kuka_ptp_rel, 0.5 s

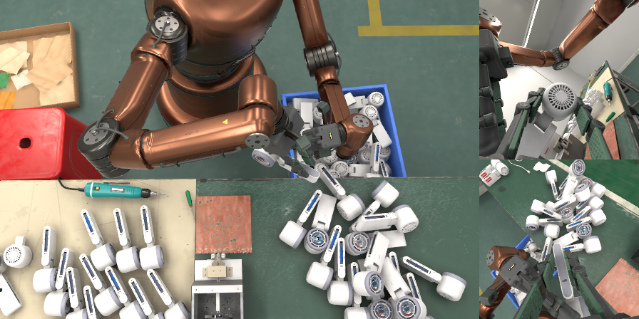R joints 112 88 -60 105 -82 85 32, 648 -247 242, 50 13 -86, 26 -97 0, 22. L joints 65 -4 -18 69 -63 73 -145, 552 -262 194, -44 -85 29, -39 -11 -91, 59. Torso joints 136. Camera 759 -573 1293, -21 21 -96, 71 70 -1

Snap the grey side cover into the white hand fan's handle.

R: PTP_REL {A1 0.66, A2 -0.37, A3 0.34, A4 -0.97, A5 0.28, A6 1.00, A7 -0.40}
L: GRIP(50.0)
